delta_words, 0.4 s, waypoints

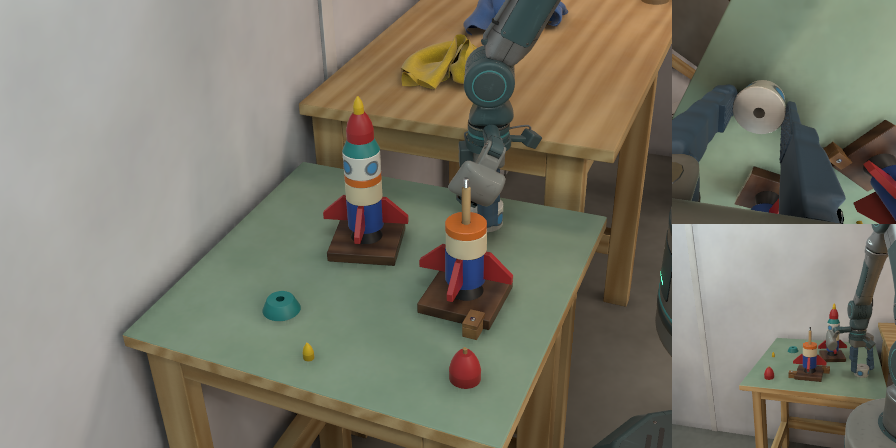R 189 794 1241, 0 100 0, -5 0 -100, 57. Base. Camera 823, -4 54 84, 100 7 0

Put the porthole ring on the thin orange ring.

R up 15 near 1 ccw 1 close 10 B500500500
